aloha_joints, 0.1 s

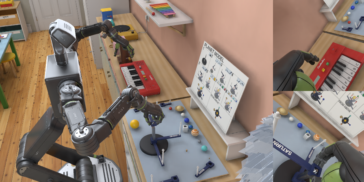R joints 80 85 -71 130 69 -70 46, 413 -324 945, 1 0 -100, 100 3 1, 22, tips 16 28 125, 23 65 125, 7 65 126, -10 42 56, -22 42 51. L joints 106 85 -82 124 95 -74 16, 392 309 1025, 0 0 -100, -90 43 0, 96, tips 15 12 123, 24 -105 124, 6 -106 125, -10 -40 66, -22 -39 60. Torso joints 344. Base. Camera 137 -1320 1802, 17 82 -54, 97 -23 -5
[1.854, 1.484, -1.425, 2.156, 1.663, -1.286, 0.271, 1.00, 0.015, 0.012, 0.123, 0.024, -0.105, 0.124, 0.006, -0.106, 0.125, -0.010, -0.040, 0.066, -0.022, -0.039, 0.060, 1.389, 1.484, -1.236, 2.265, 1.198, -1.222, 0.809, 0.23, 0.016, 0.028, 0.125, 0.023, 0.065, 0.125, 0.007, 0.065, 0.126, -0.010, 0.042, 0.056, -0.022, 0.042, 0.051, 0.344, 0.000, 0.000, 0.000]

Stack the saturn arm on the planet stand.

[1.854, 1.484, -1.425, 2.156, 1.663, -1.287, 0.271, 1.00, 0.015, 0.012, 0.123, 0.023, -0.106, 0.124, 0.006, -0.106, 0.125, -0.010, -0.040, 0.066, -0.021, -0.039, 0.060, 1.352, 1.490, -1.259, 2.271, 1.151, -1.179, 0.828, 0.08, 0.018, 0.055, 0.115, 0.022, 0.052, 0.121, 0.006, 0.051, 0.120, -0.011, 0.042, 0.057, -0.021, 0.041, 0.051, 0.344, 0.000, 0.000, 0.000]
